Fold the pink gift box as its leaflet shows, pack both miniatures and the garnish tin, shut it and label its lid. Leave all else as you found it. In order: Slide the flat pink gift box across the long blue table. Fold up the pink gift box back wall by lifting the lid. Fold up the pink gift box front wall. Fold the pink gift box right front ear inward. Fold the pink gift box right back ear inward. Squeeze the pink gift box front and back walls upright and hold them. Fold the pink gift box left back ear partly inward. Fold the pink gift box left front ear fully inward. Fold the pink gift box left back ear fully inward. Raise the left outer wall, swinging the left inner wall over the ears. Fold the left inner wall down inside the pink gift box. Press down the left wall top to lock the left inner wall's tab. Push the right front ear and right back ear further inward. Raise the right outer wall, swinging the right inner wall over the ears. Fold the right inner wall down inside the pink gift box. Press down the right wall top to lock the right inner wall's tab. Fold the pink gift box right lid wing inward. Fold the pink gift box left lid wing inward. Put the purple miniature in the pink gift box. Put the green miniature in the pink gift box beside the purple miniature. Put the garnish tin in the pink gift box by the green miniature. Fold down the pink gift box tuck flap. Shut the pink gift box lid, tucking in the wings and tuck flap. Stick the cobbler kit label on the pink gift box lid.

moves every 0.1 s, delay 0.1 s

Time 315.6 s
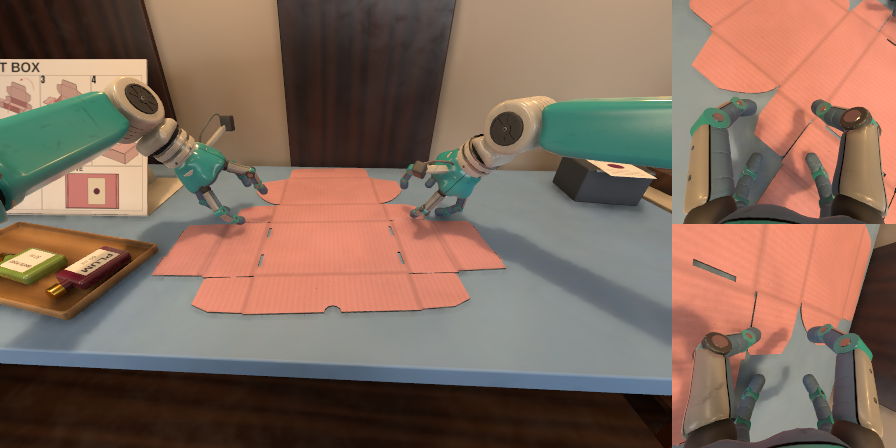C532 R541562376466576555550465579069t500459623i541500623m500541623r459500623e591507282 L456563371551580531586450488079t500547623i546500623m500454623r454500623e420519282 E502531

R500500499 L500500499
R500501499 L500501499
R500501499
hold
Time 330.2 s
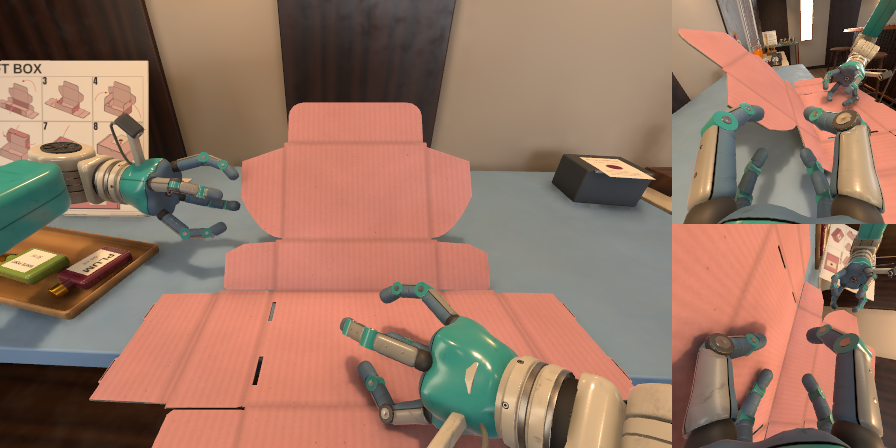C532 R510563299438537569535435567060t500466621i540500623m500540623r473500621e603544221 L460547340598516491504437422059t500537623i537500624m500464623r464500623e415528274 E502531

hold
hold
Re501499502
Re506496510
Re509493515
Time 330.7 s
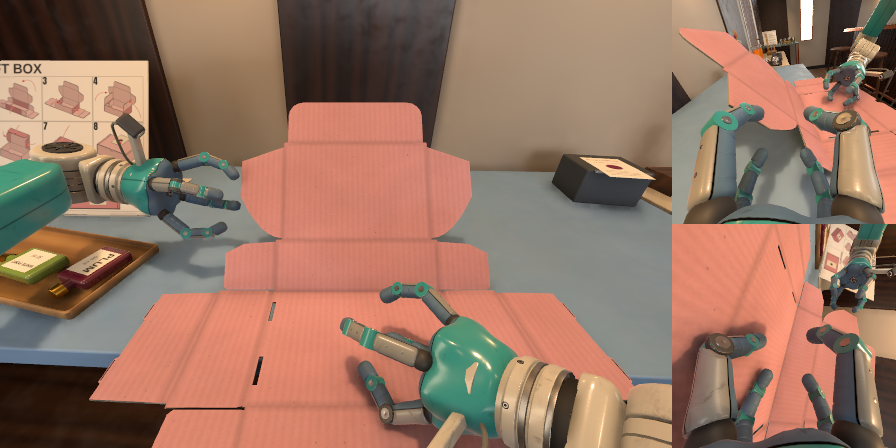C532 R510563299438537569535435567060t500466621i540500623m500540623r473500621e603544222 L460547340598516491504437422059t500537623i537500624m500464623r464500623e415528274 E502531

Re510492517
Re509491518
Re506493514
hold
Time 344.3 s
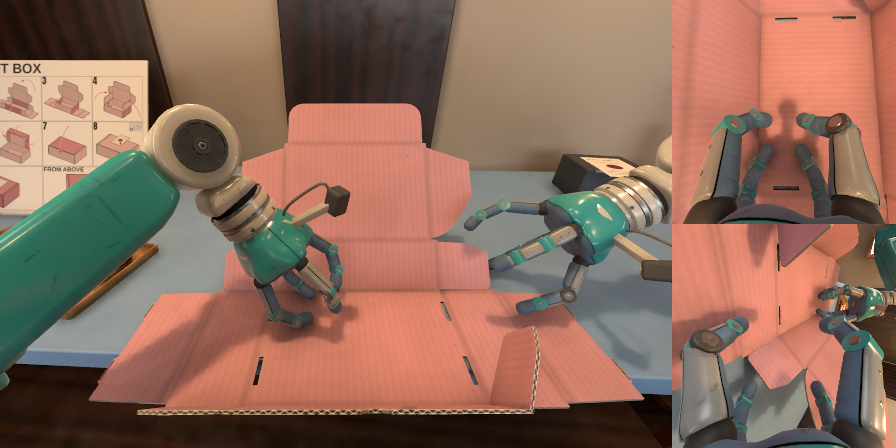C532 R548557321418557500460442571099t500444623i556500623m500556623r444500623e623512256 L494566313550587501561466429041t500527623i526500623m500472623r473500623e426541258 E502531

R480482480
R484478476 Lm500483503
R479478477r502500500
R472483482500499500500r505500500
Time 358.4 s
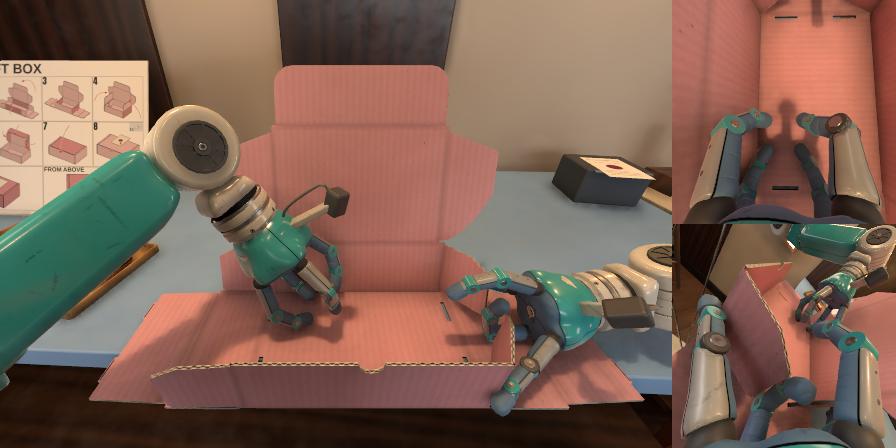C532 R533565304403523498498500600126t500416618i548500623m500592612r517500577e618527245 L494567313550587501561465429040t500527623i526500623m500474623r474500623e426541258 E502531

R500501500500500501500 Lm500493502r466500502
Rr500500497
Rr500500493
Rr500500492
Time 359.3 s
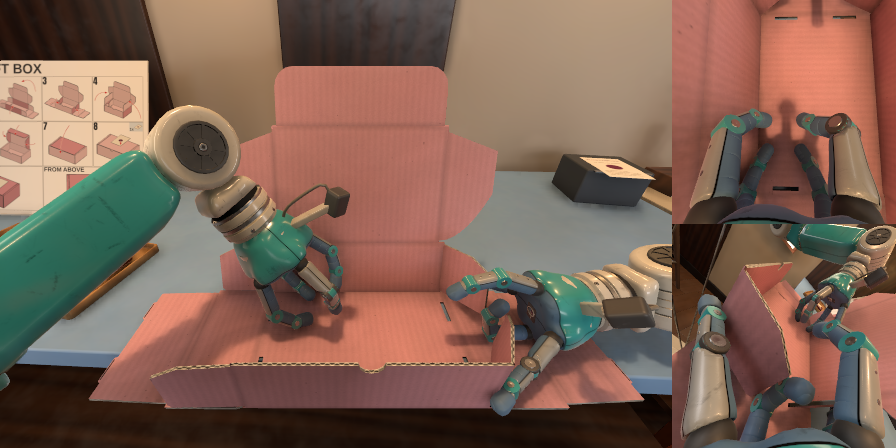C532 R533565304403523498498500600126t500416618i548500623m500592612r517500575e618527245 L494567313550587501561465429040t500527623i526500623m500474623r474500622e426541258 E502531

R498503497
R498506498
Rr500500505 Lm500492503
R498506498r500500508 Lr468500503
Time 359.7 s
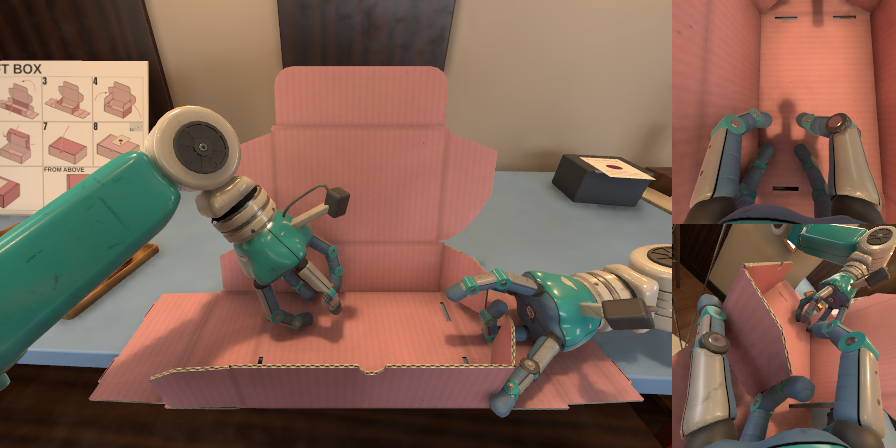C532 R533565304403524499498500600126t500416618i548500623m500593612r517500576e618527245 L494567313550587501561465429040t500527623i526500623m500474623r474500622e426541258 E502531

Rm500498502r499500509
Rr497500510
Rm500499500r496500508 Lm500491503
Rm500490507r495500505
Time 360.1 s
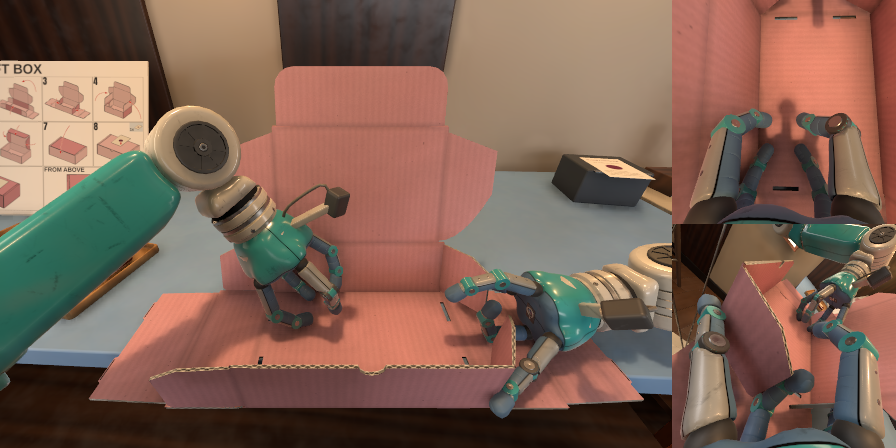C532 R533565304403525498498499600126t500416618i548500623m500593611r519500582e618527245 L494567313550587501561465429040t500527623i526500623m500474623r474500622e426541258 E502531

Rm500487509r493500502
Rm500488508r492500503
Rt500504502m500489507r492500503
Rm500490507r493500503 Lr469500503
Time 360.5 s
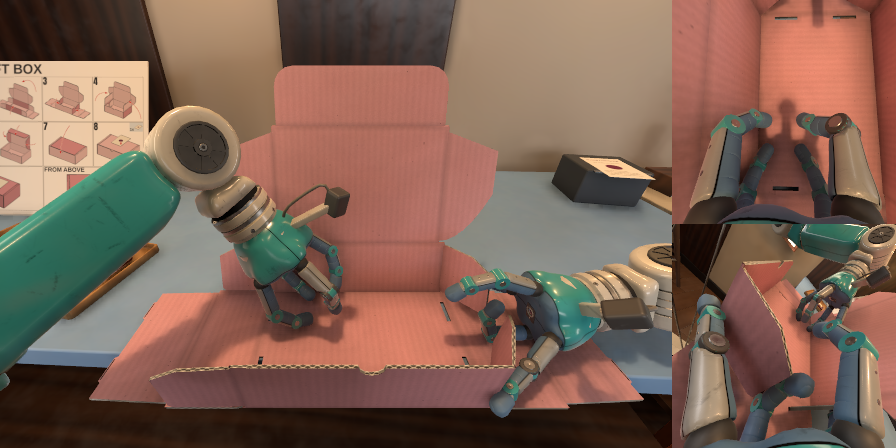C532 R533565304403524499499500600126t500416618i548500623m500591613r518500577e618527245 L494567313550587501561465429040t500527623i526500623m500474623r474500622e426541258 E502531

Rr493500505
Rr494500509
Lm500490503
Lr469500504
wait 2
L498511497505500500500
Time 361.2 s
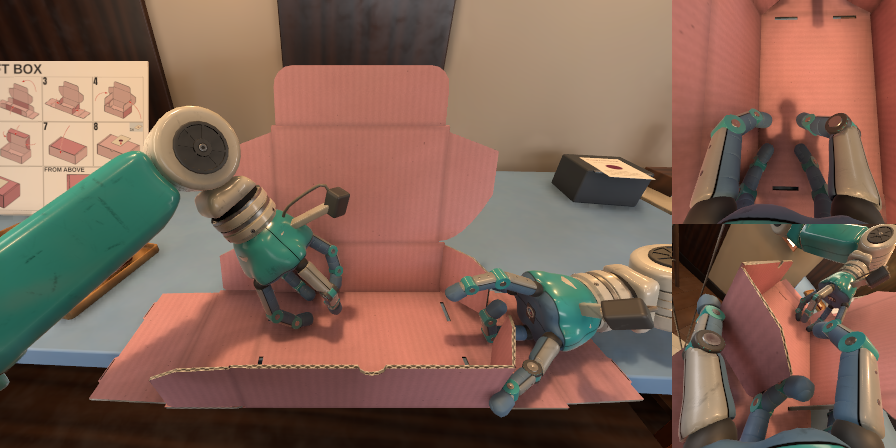C532 R533565304403524499499499600126t500416618i548500623m500591613r517500576e618527245 L494567313550587501561466429040t500527623i526500623m500474623r474500622e426541258 E502531

L498510495512500500500
L498509494515500500500r470500504
L498508494516500500500m500493501
L499508494516500500500m500500499
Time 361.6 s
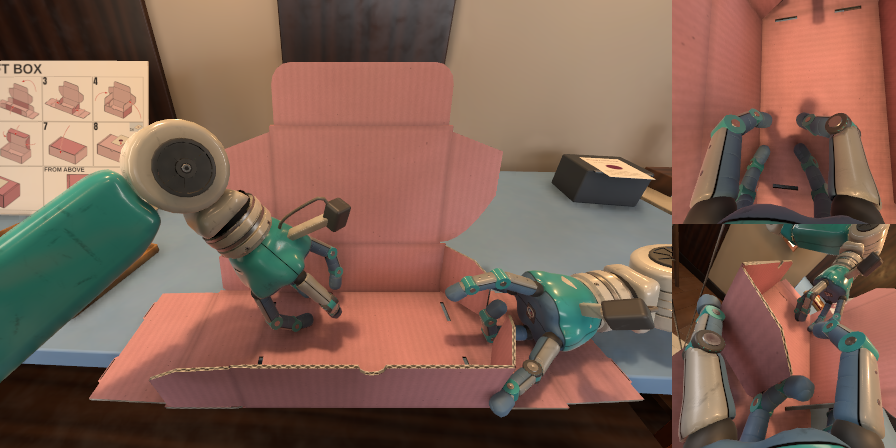C532 R533565304403524499499499600126t500416618i548500623m500590614r517500576e618527245 L494566312550584520561482423048t500527623i526500623m500465626r475500623e422545251 E502531

L499508494514500500500m500506498r469500503
L499508496508500500500m500508498
Lr468500503
L498509498500500499500m500504499
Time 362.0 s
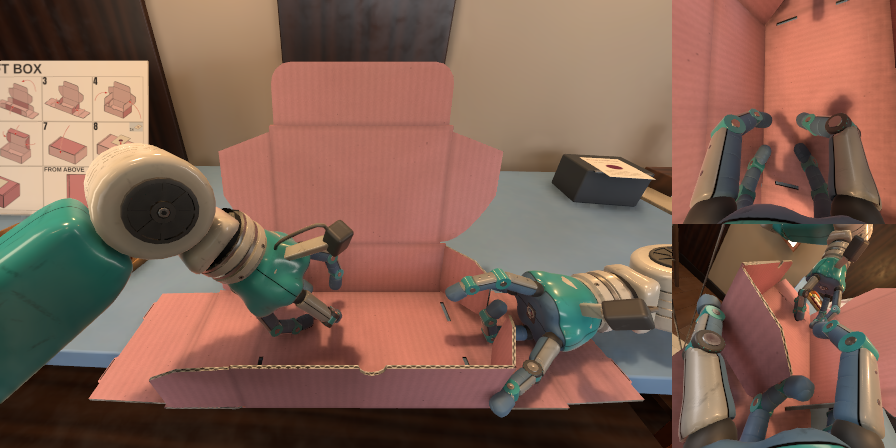C532 R533565304403524499499499600126t500416618i548500623m500590614r517500576e618527245 L494565311550581532561493421043t500527623i526500623m500470624r474500623e420546246 E502531

hold
hold
Rt500511505m500497502r501500504
Rt500519506m500492505r501500507 Lr467500502
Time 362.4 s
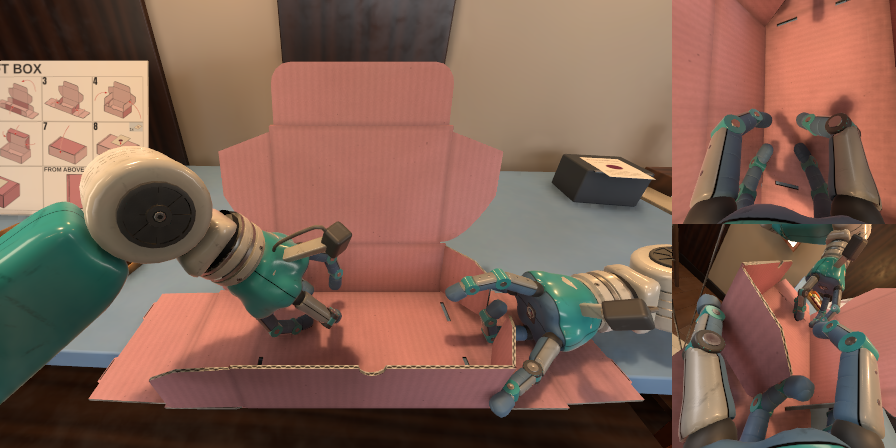C532 R533565304403524499499499600126t500417618i548500623m500590613r517500576e618527245 L494565311550580532561493421040t500527623i526500623m500473623r474500623e420547245 E502531

Rr500500508
Rr498500508
Rm500491506r497500506
Rr495500503
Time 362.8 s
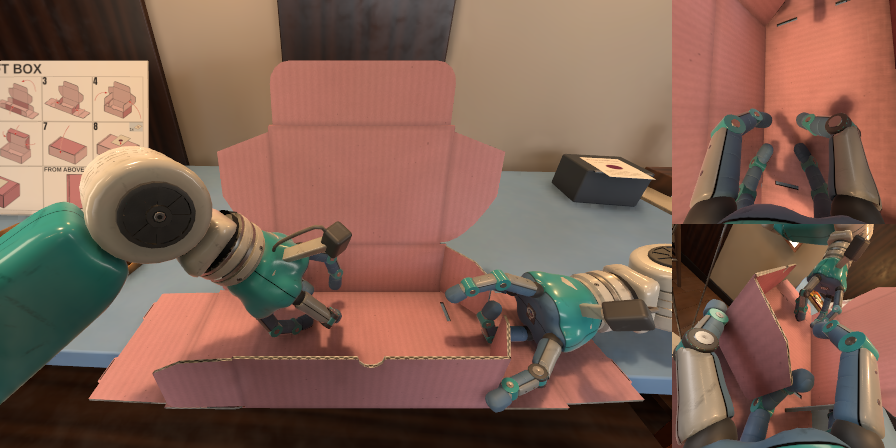C532 R533565303403524498498499600126t500422619i548500623m500591613r519500582e618527245 L494565311550580532561493421040t500527623i526500623m500473623r474500623e420547246 E502531

Rr494500501 Lr466500502
hold
hold
R499506498502500502500
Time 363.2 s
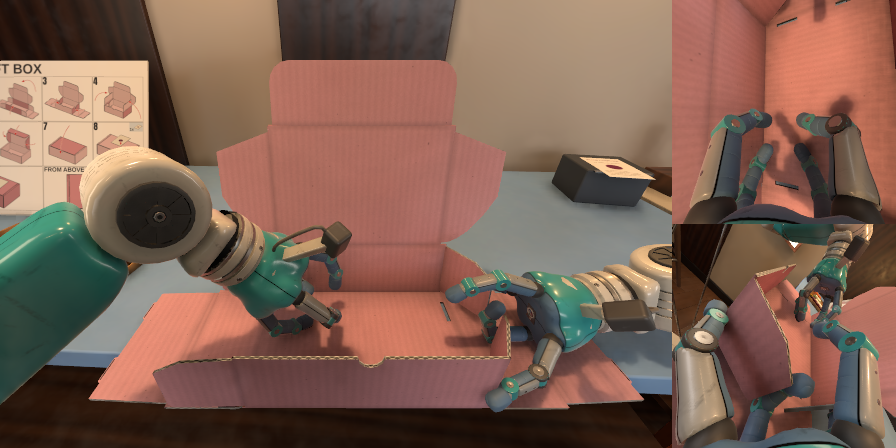C532 R533565303403524498498499600126t500422619i548500623m500591613r518500577e618527245 L494565311550580532561493421040t500527623i526500623m500473623r474500623e420547245 E502531

R499506497506500502500
R498506497507500502500 Lr465500502
R498506496508500502500
hold
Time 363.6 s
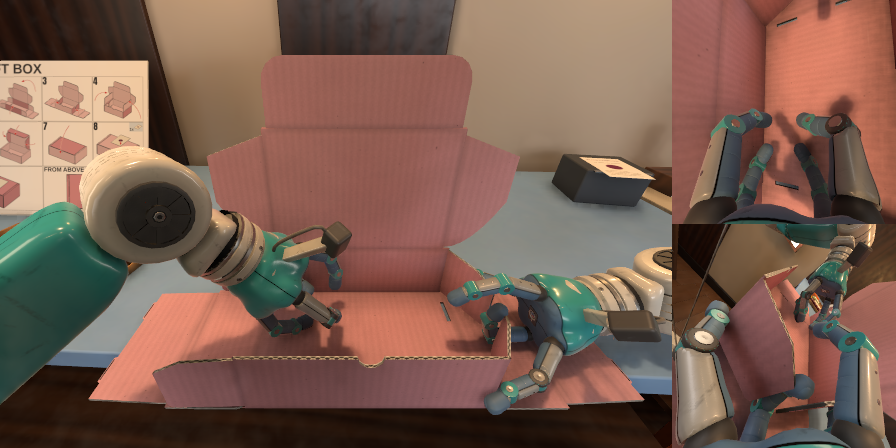C532 R533565303403524500498490600126t500424620i548500623m500589614r517500577e618528243 L494565311550580532561493421040t500527623i526500623m500473623r474500623e420547245 E502531

Lr465500501
hold
Lr464500501
Lt500496500i496500500m500505500r486500504
R500506498 Lt500489500i488500500m500512500r506500502
R501506499 L499508498t500489500i488500500m500512500r510500501
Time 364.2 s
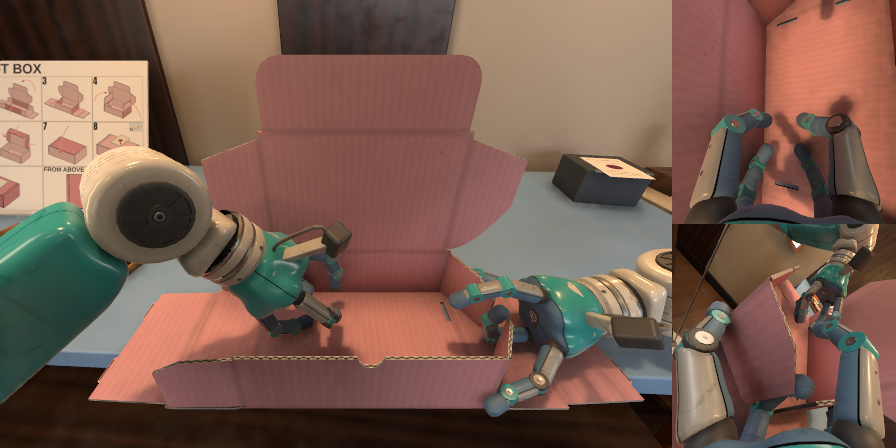C532 R533565302403524500498489599126t500424620i548500623m500588615r517500577e618528243 L494566311550580532561493421037t500525623i525500623m500475623r476500623e420547245 E502531

L500501498t500489500i489500500m500511500r510500501
L501492497t500492496i488500494m500513494r509500496
R501507499502501501500 L500487496t500481489i473500482m500528482r525500483
L498483496498501499500t500474481i464500469m500537468r535500469
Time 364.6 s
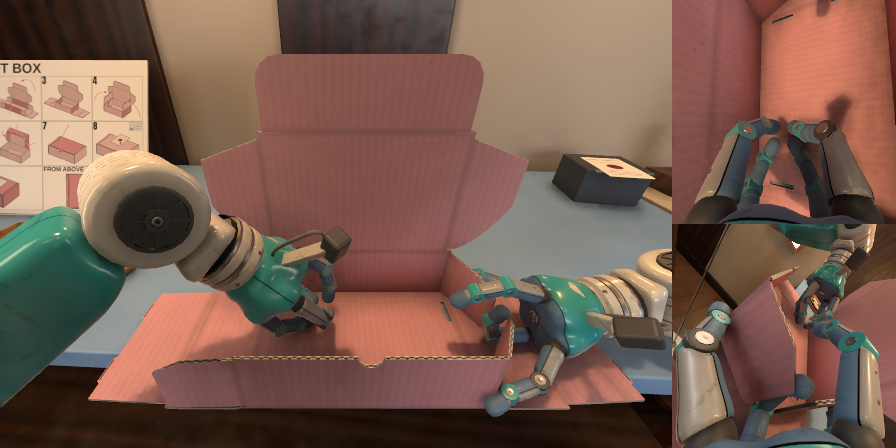C532 R533564302403523500498489599126t500424620i548500623m500588615r517500577e618528242 L494565309550581531561493421013t500513622i513500623m500487623r487500623e420547245 E502531

L488473496490505496500t500504504i505500504m500495504r495500504
L477465497482510493500t500506504i505500504m500496503r495500504
L467466499484514491500t500505503i504500503m500497502
L461473501491516490500t500500499i499500500m500502499r501500500
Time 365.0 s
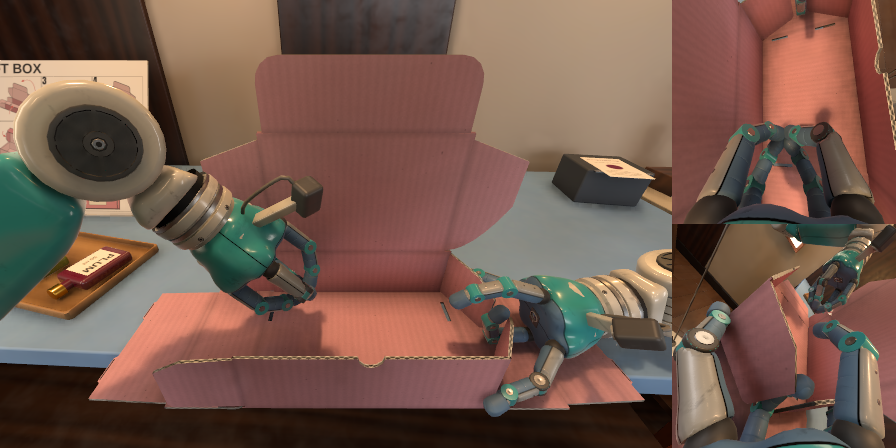C532 R533565302403523500498489599126t500424620i548500623m500588615r517500577e618528242 L489555307556581516555478419005t500510621i508500621m500491621r491500621e418544250 E502531

L456485504503517489500t500490494i487500492m500514491r513500492
L452495508512517488500t500498499i498500499m500502499r502500499
L451501511516517488500t500494497i490500494m500510494r509500494
L454504515517517489500t500501501i499500500m500501500r501500500
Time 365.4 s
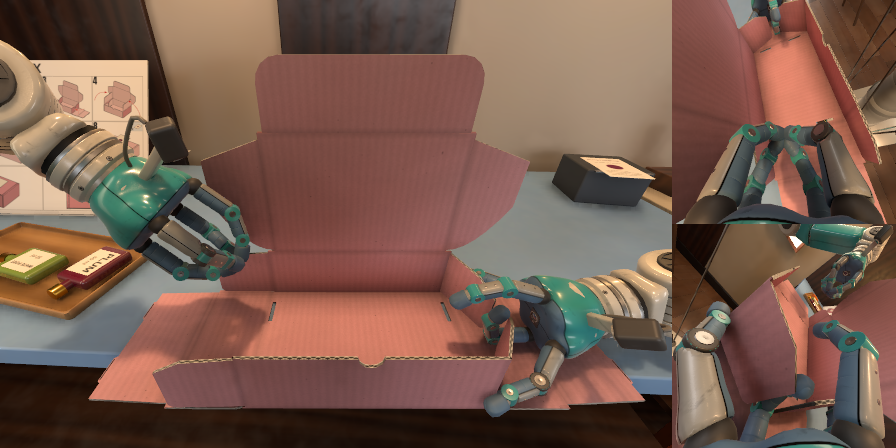C532 R533565302403524501498489599126t500424620i548500623m500588615r517500577e618528242 L468547309572569501526475407002t500509620i507500620m500493620r492500620e401540249 E502531

L464511525515514491500t500502501i502500501m500499501r498500501
L476518535513511494500i502500501
L486522541511509496500t500501501
L492522540510507497500t500496498i493500496m500507496r507500497
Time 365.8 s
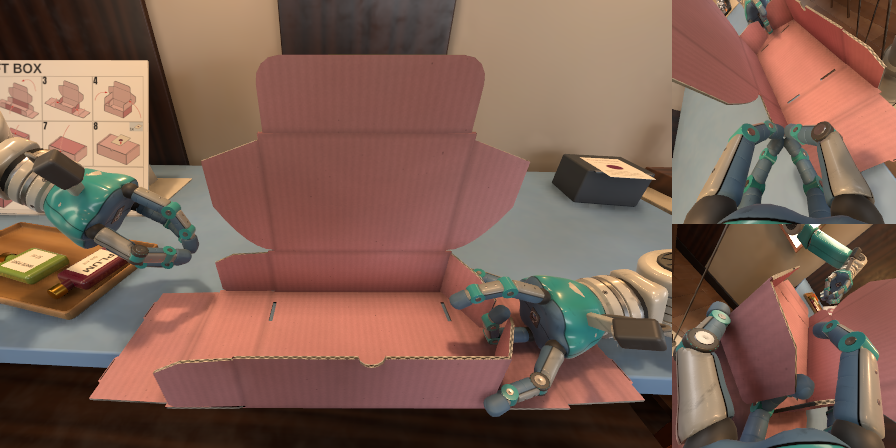C532 R533565302403523500498489599126t500424620i548500623m500588615r517500577e618528242 L454553321581559499504493400005t500510621i509500621m500491621r491500621e398536254 E502531

L497515525506504498500t500491495i486500492m500513492r513500492
L499506509i487500493r512500493
L500500501t500504503i505500503m500495503r495500503
hold
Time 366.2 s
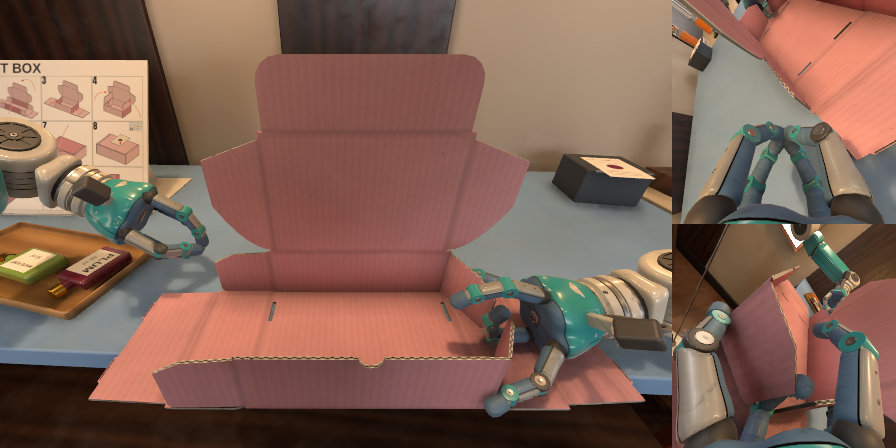C532 R533565302403524501498489599126t500424620i548500623m500588615r517500577e618528242 L453558330582557499499500400001t500508620i506500620m500493620r493500620e400534259 E502531

Li506500503m500494503
Lm500497501
hold
hold
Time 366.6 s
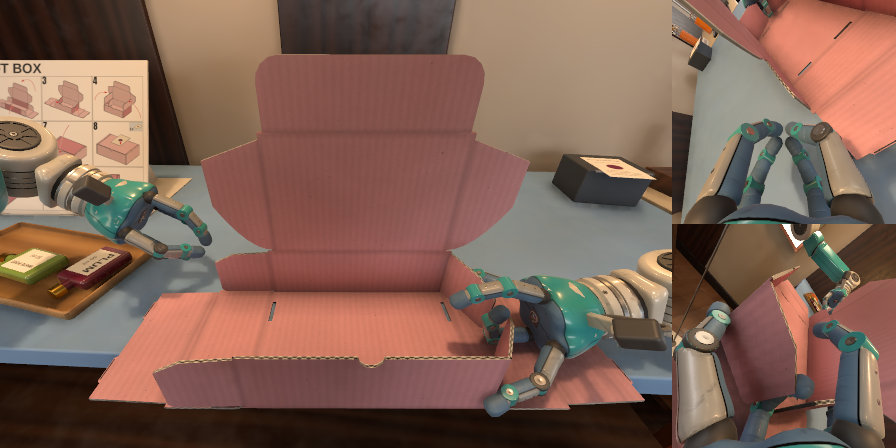C532 R533565302403523500498489599126t500424620i548500623m500588615r517500577e618528242 L453558330582557499499500400011t500512623i512500623m500488623r488500623e400534259 E502531

hold
L519509498
L536516494
L533514481
L519507470
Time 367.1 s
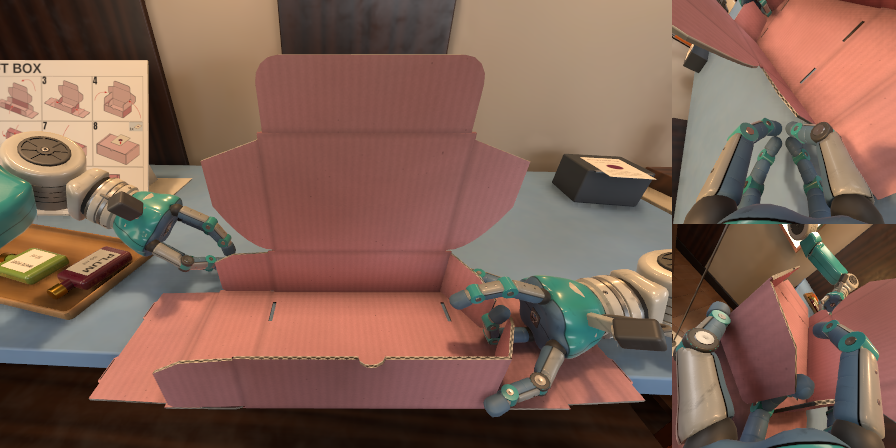C532 R533565302403523500498489599126t500424620i548500623m500588615r517500577e618528242 L463563326582557499499500400011t500512623i512500623m500488623r488500623e405538256 E502531

L513503464e502517468
L516501465t500501500
L524500471
L525499480
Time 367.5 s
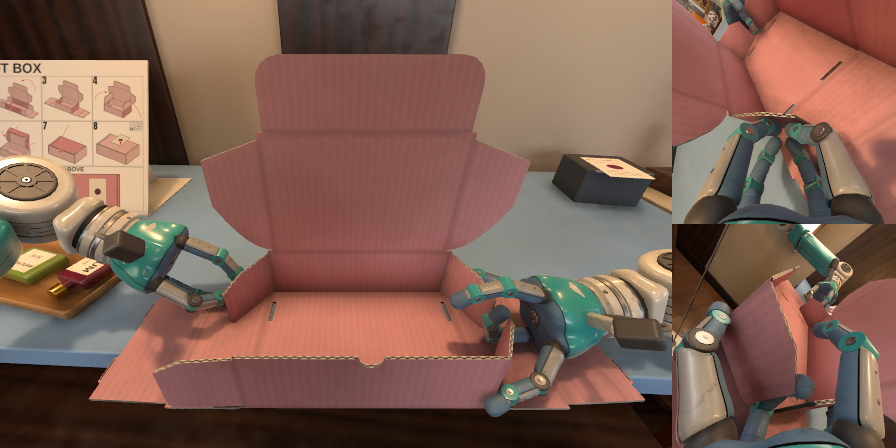C532 R533565302403524500498489599126t500424620i548500623m500588615r517500577e618528242 L471564312582557500500500400011t500512623i511500623m500488623r488500623e407544244 E502531

L499496491
L470492497
L460491486
L467492469
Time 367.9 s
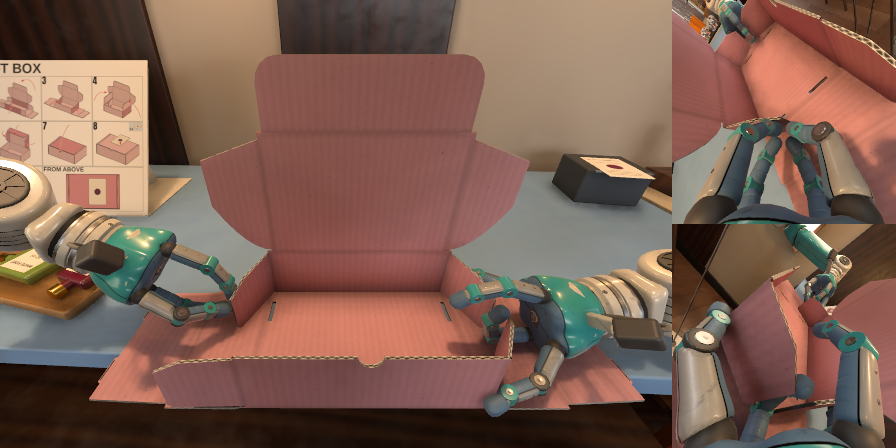C532 R533565302403524500498489599126t500424620i548500623m500588615r517500577e618528242 L465562308582557500500500400011t500512623i512500623m500488623r488500623e404544241 E502531

L474492458
L479493455
L486495453e490500453
L497498454e498500454
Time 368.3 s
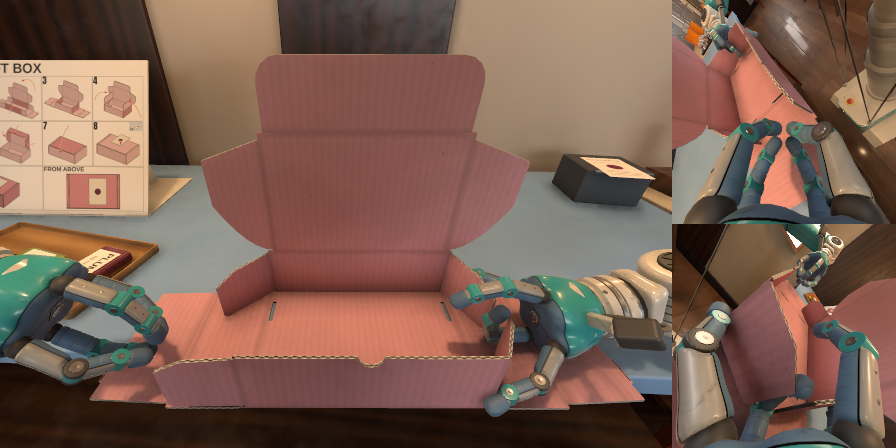C532 R533565302403524501498489599126t500424620i548500623m500588615r517500577e618528242 L454559287582557500500500400011t500512623i512500623m500488623r488500623e394544220 E502531

L516506468e508503469
L531514487e517507489
L529513511e518509513
L519507529
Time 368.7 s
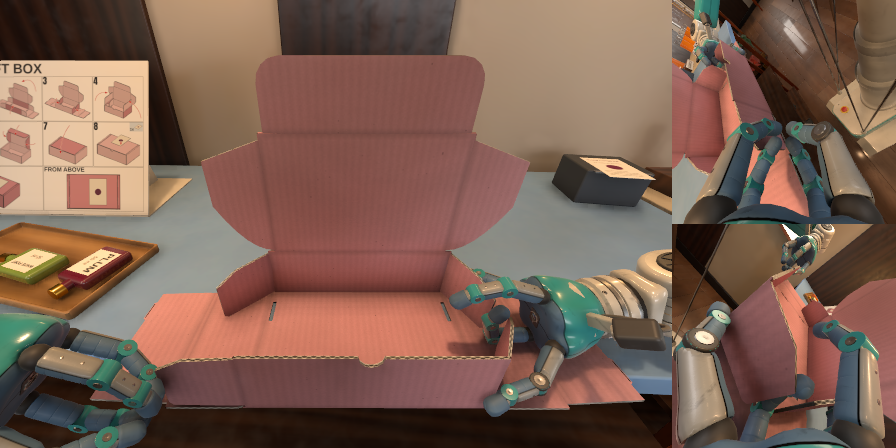C532 R533565302403523501498489599126t500424620i548500623m500588615r517500577e618528242 L463563281582557500499500400011t500512623i512500623m500488623r488500623e399547214 E502531

L514503538
L516501537
L524500529
L524499520
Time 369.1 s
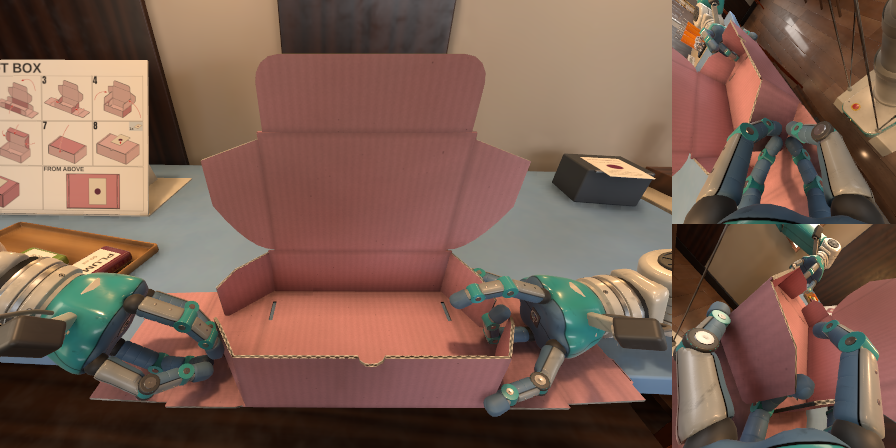C532 R533564302403524501498489599126t500425620i548500623m500588615r517500577e618528242 L469564294582557499499500400010t500512623i512500623m500489623r488500623e403547226 E502531

L497496507
L468492497
L470494494
L488497497
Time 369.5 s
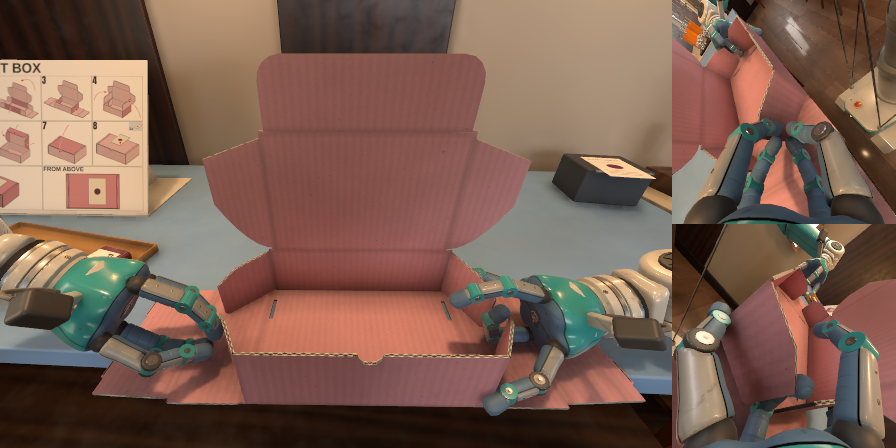C532 R533564303403524501498489599126t500425620i548500623m500588615r517500577e618528242 L465562296582557500499500400011t500512623i512500623m500488623r488500623e402547230 E502531

L500499500
hold
hold
L507498499506505501500
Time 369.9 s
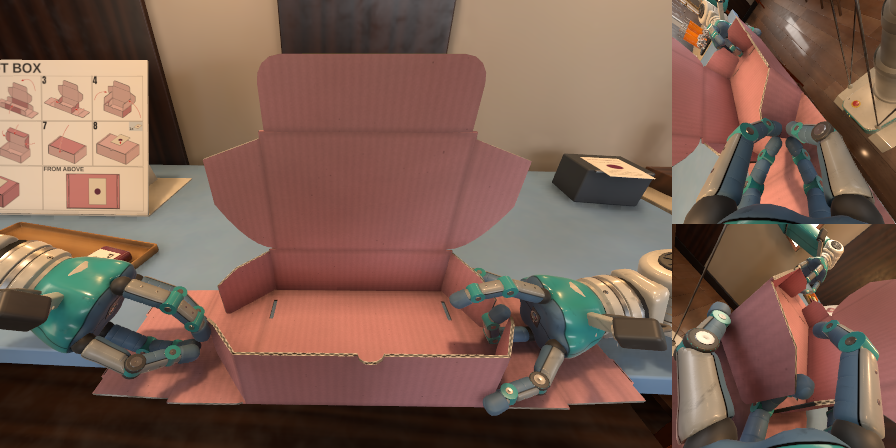C532 R533564302403524501498489599126t500425620i548500623m500588615r517500577e618528242 L464562296582557500499500400011t500512623i512500623m500488623r488500623e400546229 E502531

L513497497512510502500
L514497498514511504500
L513497501513511507500e503499511
L512496504513510509500
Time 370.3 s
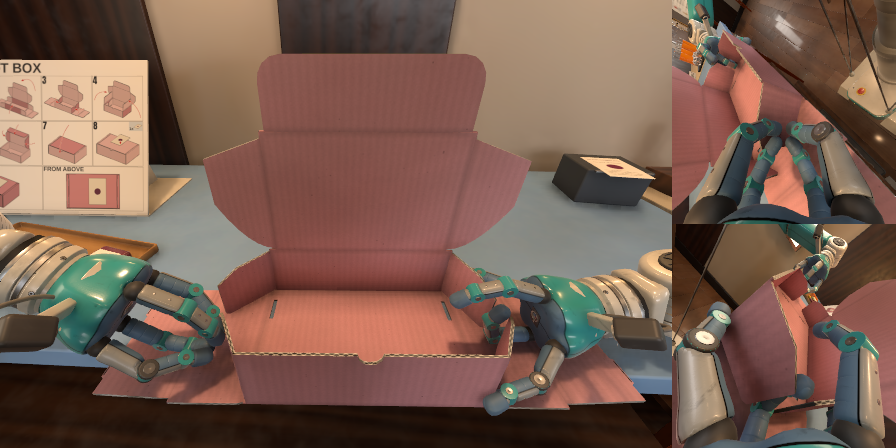C532 R533564302403524501498489599126t500425620i548500623m500588615r517500577e618528242 L468562295579561498486516402011t500512623i512500623m500488623r488500623e400546230 E502531

L512496506512510510500
L511497506511511511500
L512497505511511511500
L513497504511511511500
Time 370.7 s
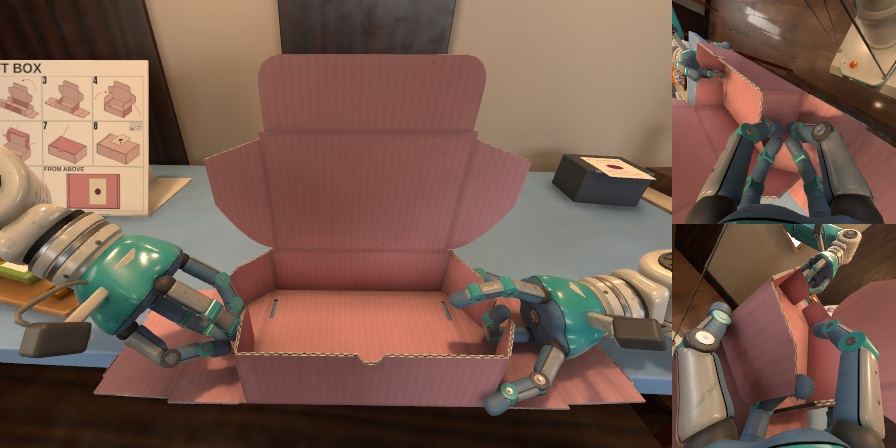C532 R533565302403524501498489599126t500425620i548500623m500588615r517500577e618528242 L473560297567574499464531412011t500512623i510500622m500488623r488500623e401544240 E502531

L514497503510512511500
L514498501509512510500i503500501
L515498500509512510500i504500501
L518498497507510512500i504500502
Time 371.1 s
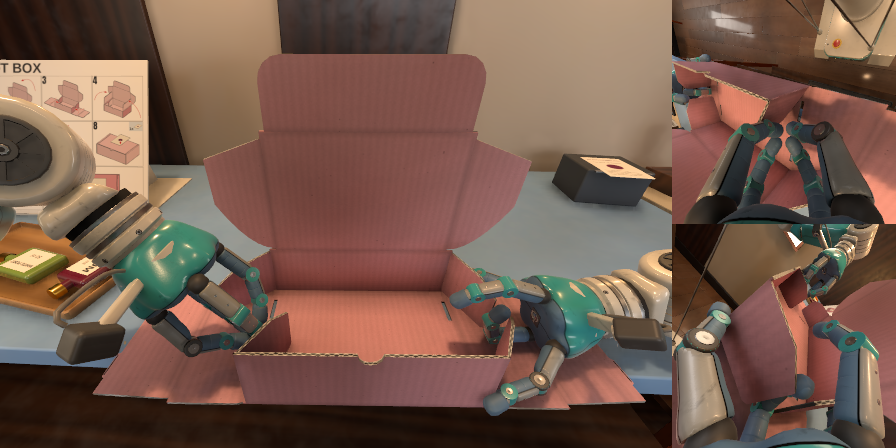C532 R533565302403524501498489599126t500425620i548500623m500588615r517500577e618528242 L479560298555583499444536425011t500512623i511500622m500488623r488500623e403541250 E502531

L518498496504506512500
L504498498499499504500
L488497501495493494500i503500501
L480497503493490489500
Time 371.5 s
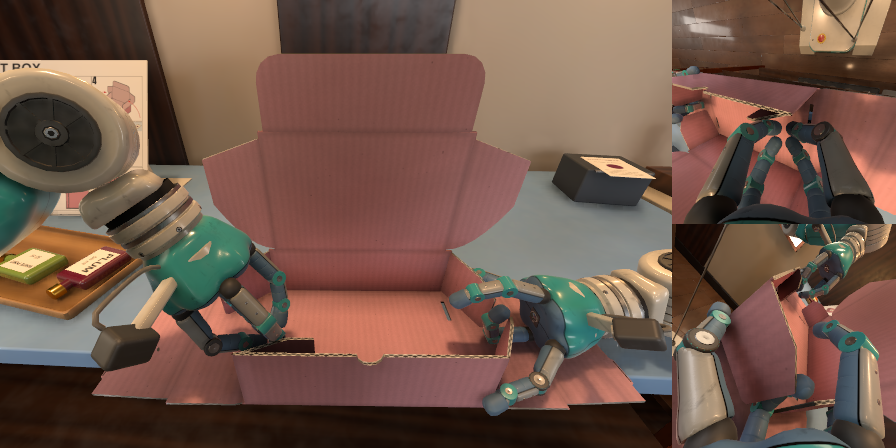C532 R533565302403524501498489599126t500425620i548500623m500588615r517500577e618528242 L480559297550586499442533425011t500512623i513500624m500488623r488500623e405540252 E502531

L478497504494491488500
L474496506498496488500i501500500
L467495509503502487500i499500499e481499480
L461496516507508487500i498500499e480496485
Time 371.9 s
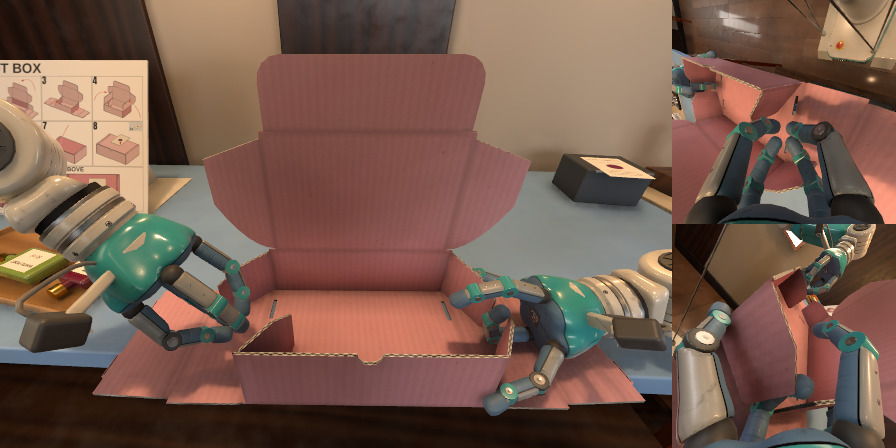C532 R533565302403524501498489599126t500425620i548500623m500588615r517500577e618528242 L469558299565576499453540421011t500512623i514500624m500488623r488500623e397541243 E502531

L460499522510511487500i498500499
L469504531508507487500
L482508537505503487500
L503510535505501491500
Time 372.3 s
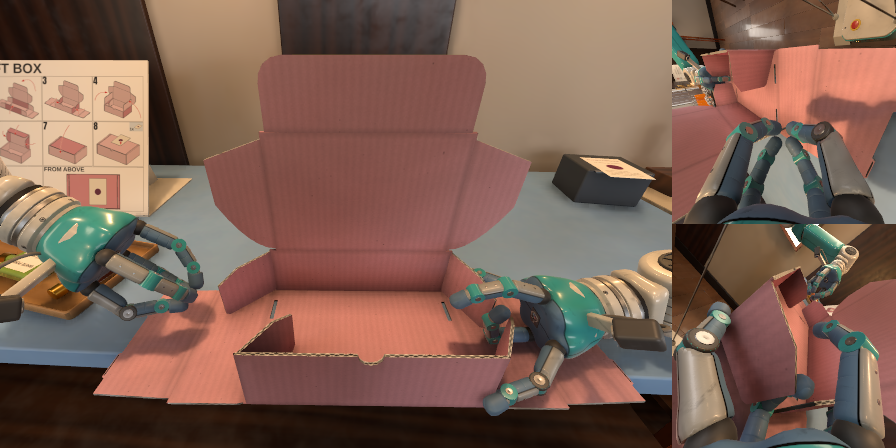C532 R533565302403524501498489599126t500425620i548500623m500588615r517500577e618528242 L457559310578563499454555430011t500512623i513500623m500488623r488500623e393539243 E502531

L520511527506500495500
L527506507506500498500
L527501489505500501500
L523497482505499507500
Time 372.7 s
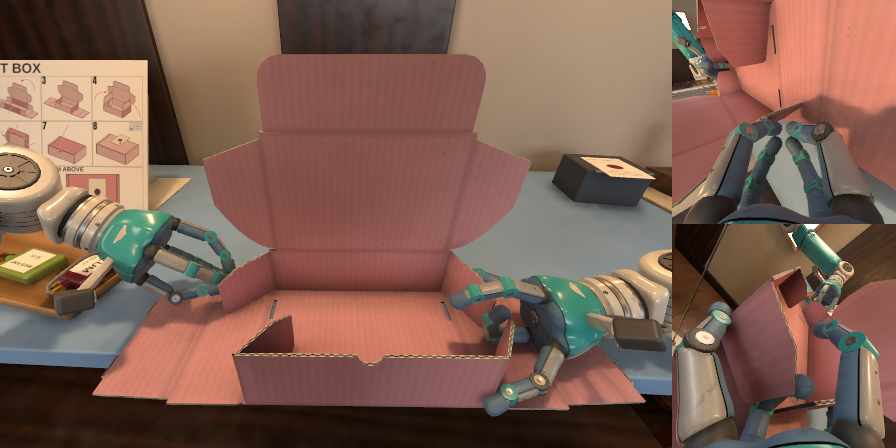C532 R533565302403524501498489599126t500425620i548500623m500588615r517500577e618528242 L465562317582557503458564436011t500512623i513500623m500488623r488500623e399540248 E502531

L520496484506498513500
L518495488506497516500
L519496490504497516500
L520496494503497516500
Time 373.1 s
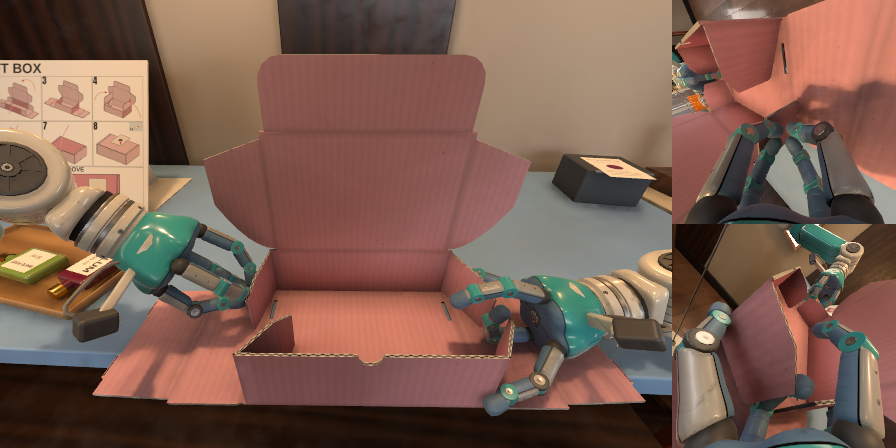C532 R533565302403524501498489599126t500425620i548500623m500588615r517500577e618528242 L473561311570571511448560440011t500512623i510500622m500488623r488500623e400541245 E502531

L522496497502497516500
L524496500501497517500
L521496504499497515500
L500493504496499504500m500498501
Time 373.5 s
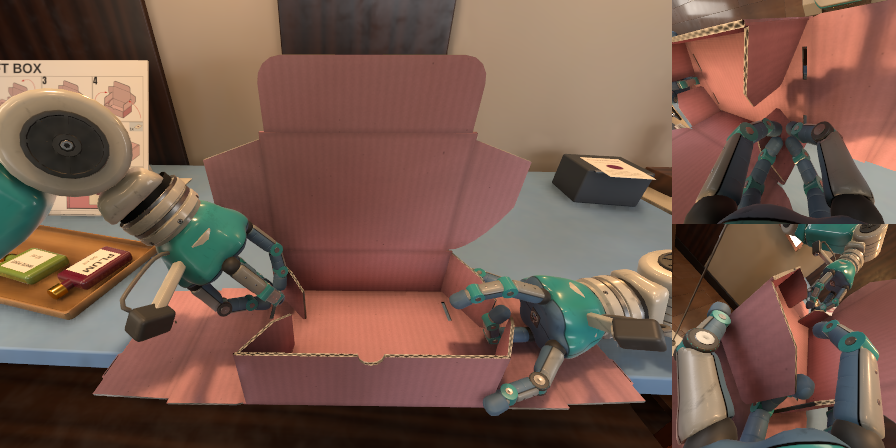C532 R533565302403524501498489599126t500425620i548500623m500588615r517500577e618528242 L482560310548586516437546438010t500512623i512500623m500489622r488500623e408539256 E502531

L477490501493501493500e487499494
L465492500493503486500m500498501e478502482
L464495500493503482500
L458497495492502480500m500500501
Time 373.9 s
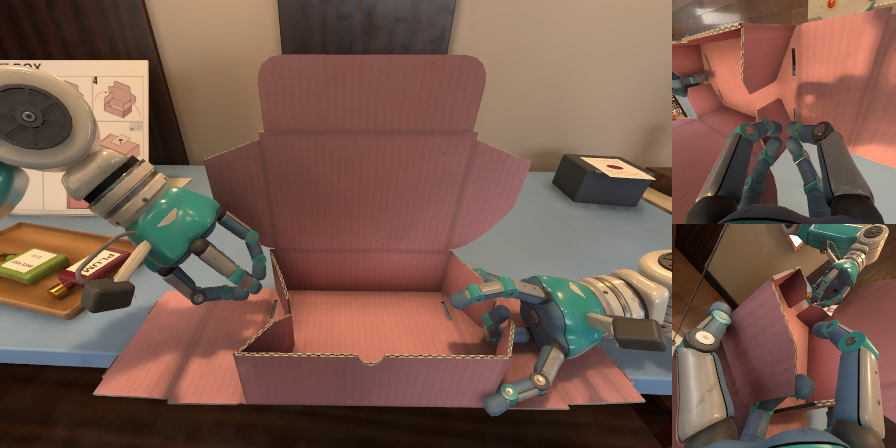C532 R533565302403524501498489599126t500425620i548500623m500588615r517500577e618528242 L471556310562578506443550435012t500512623i512500623m500487623r488500623e401539251 E502531

L454497489491501480500m500501500
L469497492494500486500
L489498497
hold
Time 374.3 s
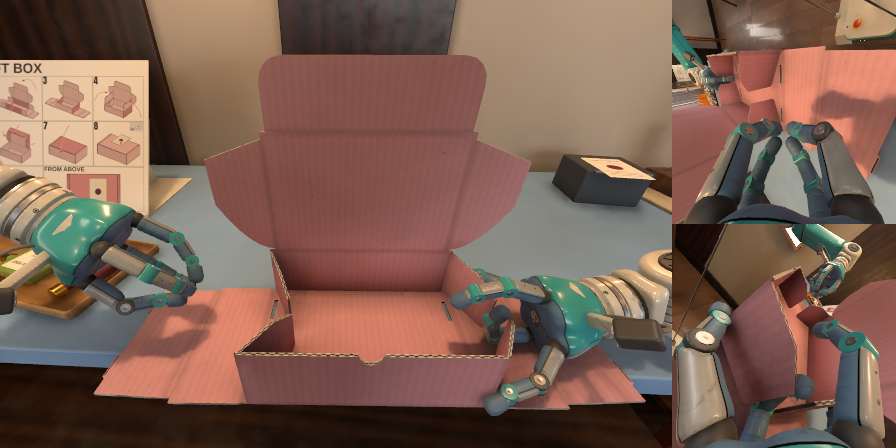C532 R533565303403524501498489599126t500425620i548500623m500588615r517500577e618528242 L458555307577564499454555430011t500512623i512500623m500488624r488500623e394540243 E502531

hold
L483494495t500504500i504500500m500496499r495500500
L465488488t500513500i513500500m500487499r487500500
L459489481500499499500t500520500i521500500m500479500r479500500
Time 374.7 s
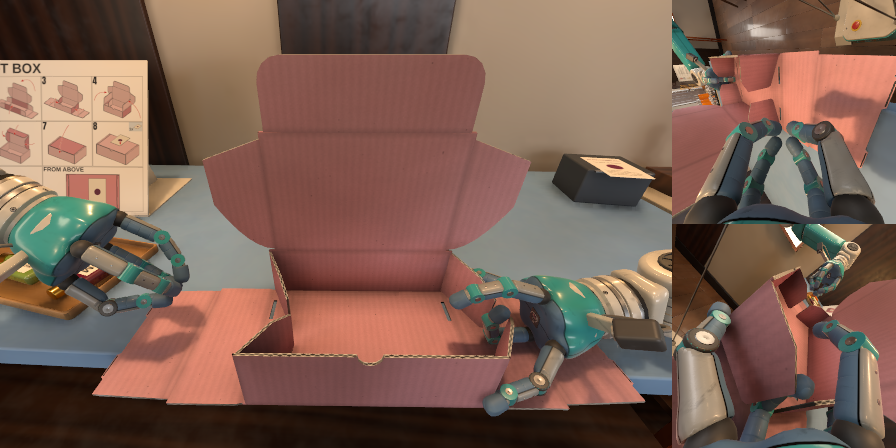C532 R533565302403524501498489599126t500425620i548500623m500588615r517500577e618528242 L450553304577564500454555430018t500517623i515500623m500485623r485500623e389538239 E502531

L463494476500496495500t500525500i526500500m500473500r473500500e484500463
L472504470502490489500t500523500i525500501m500475501r474500501e498509443
L480513465503485483500i518500500r482500500
L484518462504482480500i510500500m500490500
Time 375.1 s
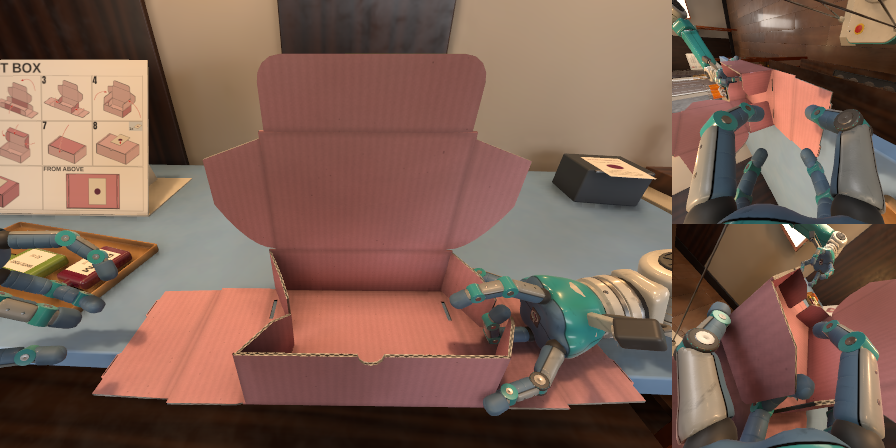C532 R533565302403524501498489599126t500425620i548500623m500588615r517500577e618528242 L439553294583555509468561427068t500542623i540500624m500460624r459500624e385539224 E502531

L486521461504481480500
L488525466504483482500
L491531475503486485500
L497538490501492491500
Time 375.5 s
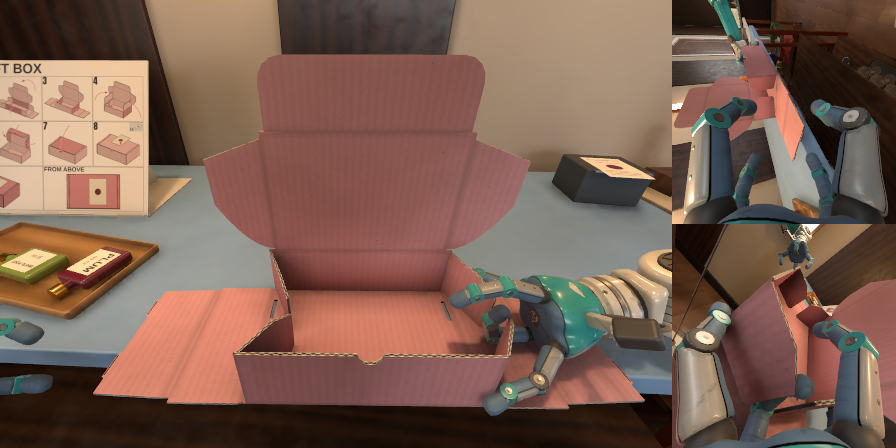C532 R533565303403524501498489599126t500425620i548500623m500588615r517500577e618528242 L433564278589526537509569428079t500546623i546500623m500453623r453500623e401542189 E502531

L502541501500497497500
L503526504
L502509502
hold
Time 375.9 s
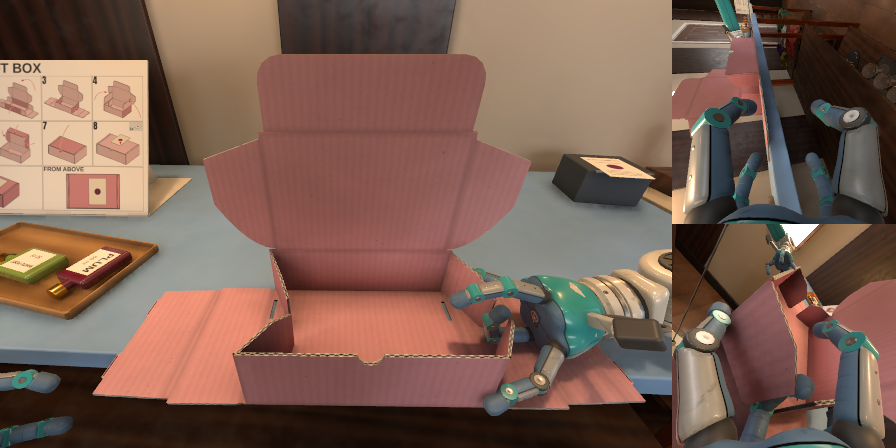C532 R533565302403524501498489599126t500425620i548500623m500588615r517500577e618528242 L433576278589523540513569429079t500546623i546500623m500453623r453500623e405544191 E502531

hold
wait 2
L500498501
hold
hold
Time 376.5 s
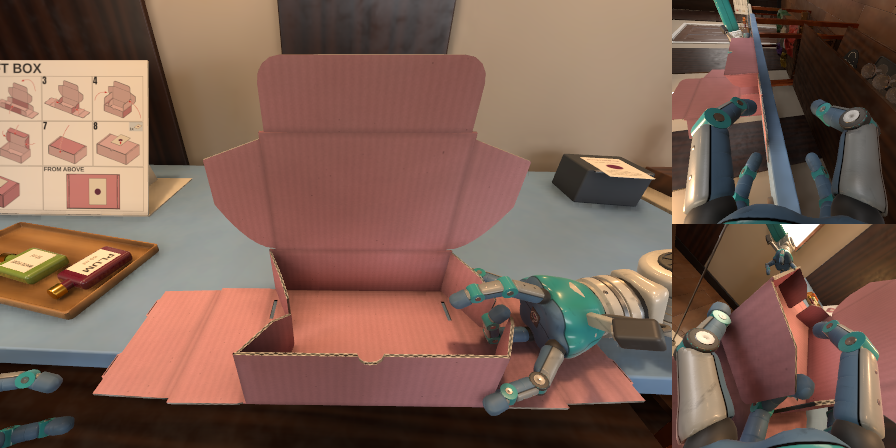C532 R533565302403524501498489599126t500425620i548500623m500588615r517500577e618528242 L433575278589524539513569429079t500546623i546500623m500453623r453500623e404544191 E502531

hold
L503521507
L507538512
L515528509
L521510503
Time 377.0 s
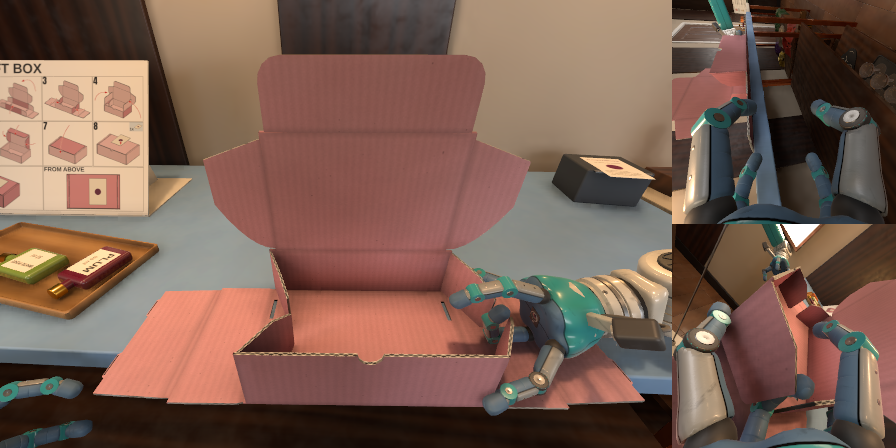C532 R533565302403524501498489599126t500425620i548500623m500588615r517500577e618528242 L436585281589523539513569429079t500546623i546500623m500453623r453500623e407547196 E502531

L524501500
L523497500
L514487499
L505476500500501501500
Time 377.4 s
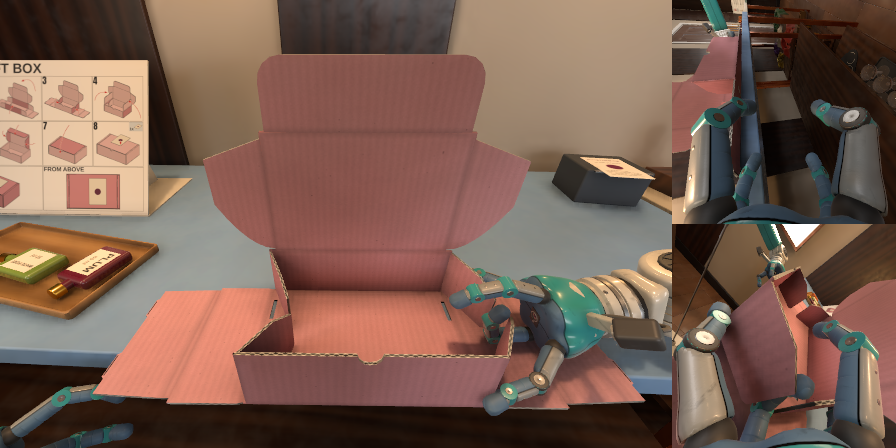C532 R533565302403524501498489599126t500425620i548500623m500588615r517500577e618528242 L445586281589524539513569429079t500546623i546500623m500453623r453500623e411547194 E502531

L500471500499505503500e491497498
L499471501498509505500
L498473502498513507500
L499475503498516508500
